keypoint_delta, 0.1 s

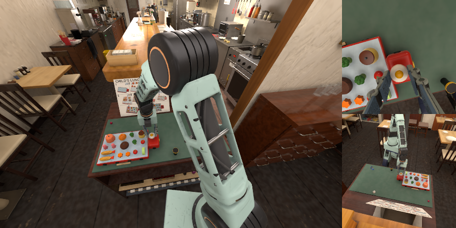R -122 595 413, 1 100 0, 99 -1 15, 40. Base. Camera 707, 0 71 70, 100 0 0

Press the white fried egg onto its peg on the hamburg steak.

R452499488508500501488500499 B500500500
